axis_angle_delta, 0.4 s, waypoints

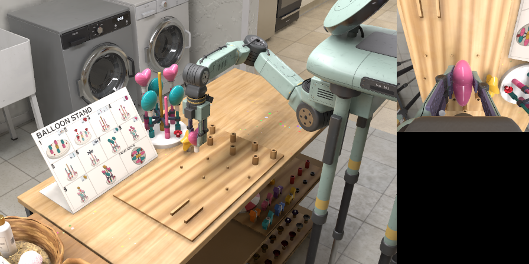R 546 278 165, 0 1 -100, 100 -1 0, 34. Base. Camera -307 1350 1068, 52 -66 -54, -79 -62 -1

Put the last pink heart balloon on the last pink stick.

position: 12.8 -5.2 9.6; rotation: -0.83 -0.38 -0.40 0.4; gripper: 0.1
